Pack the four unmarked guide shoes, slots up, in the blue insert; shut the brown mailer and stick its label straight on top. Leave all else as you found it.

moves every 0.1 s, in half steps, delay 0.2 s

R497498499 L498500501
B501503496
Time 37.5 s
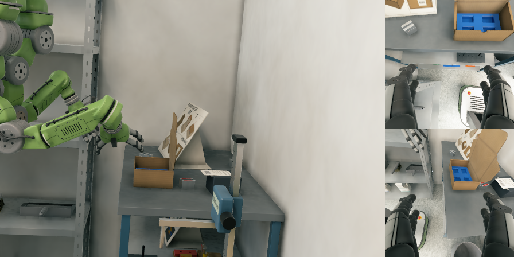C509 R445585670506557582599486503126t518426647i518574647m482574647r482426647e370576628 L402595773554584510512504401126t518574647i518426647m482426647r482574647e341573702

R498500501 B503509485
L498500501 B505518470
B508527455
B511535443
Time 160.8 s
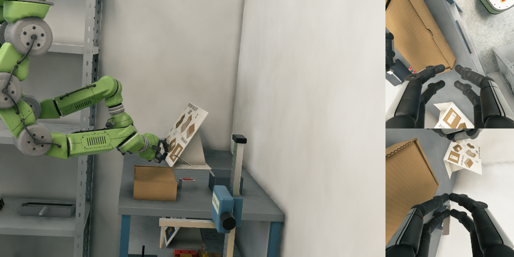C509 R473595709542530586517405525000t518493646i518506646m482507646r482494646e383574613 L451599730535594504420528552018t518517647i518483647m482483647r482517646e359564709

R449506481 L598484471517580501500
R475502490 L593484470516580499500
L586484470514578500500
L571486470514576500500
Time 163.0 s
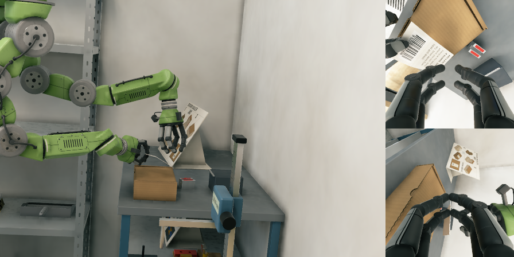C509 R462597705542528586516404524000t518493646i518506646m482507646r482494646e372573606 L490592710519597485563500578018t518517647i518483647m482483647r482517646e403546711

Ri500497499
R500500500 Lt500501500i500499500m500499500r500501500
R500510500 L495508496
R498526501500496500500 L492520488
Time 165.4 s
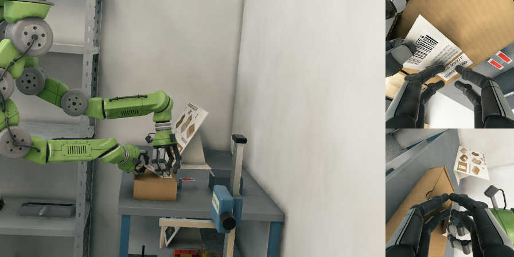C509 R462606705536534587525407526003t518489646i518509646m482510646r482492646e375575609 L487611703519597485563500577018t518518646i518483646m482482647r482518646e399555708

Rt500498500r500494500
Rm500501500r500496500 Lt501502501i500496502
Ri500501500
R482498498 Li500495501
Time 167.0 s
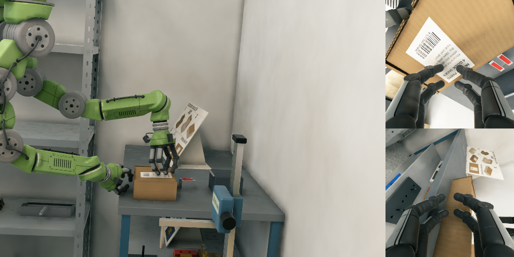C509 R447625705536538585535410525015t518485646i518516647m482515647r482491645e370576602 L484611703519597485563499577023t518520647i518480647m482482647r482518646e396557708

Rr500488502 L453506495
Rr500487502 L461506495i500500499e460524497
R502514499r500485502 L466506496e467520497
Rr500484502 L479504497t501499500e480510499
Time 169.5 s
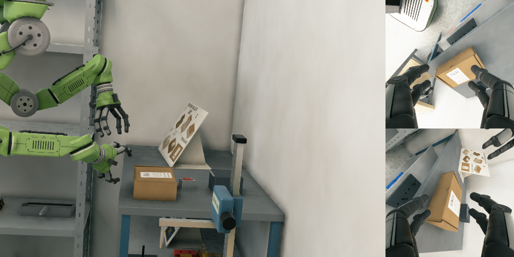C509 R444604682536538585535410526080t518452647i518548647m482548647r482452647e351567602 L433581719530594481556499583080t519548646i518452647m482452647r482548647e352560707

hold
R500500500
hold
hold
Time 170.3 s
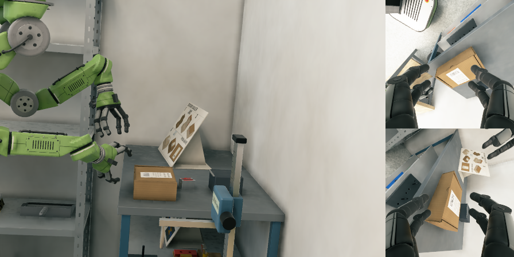C509 R445604682536538585535410526080t518452647i518548647m482548647r482452647e351567602 L433581719529594481556499583080t519548646i518452647m482452647r482548647e352559707

hold
hold
hold
hold
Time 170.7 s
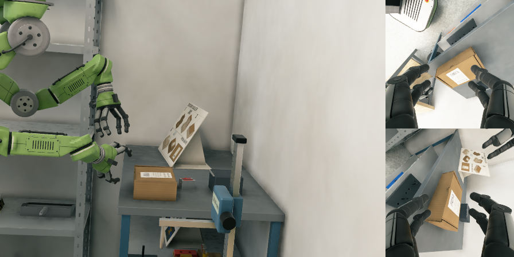C509 R445604682536538585535410526080t518452647i518548647m482548647r482452647e351567602 L433581719529594481556499583080t519548646i518452647m482452647r482548647e352559707

done
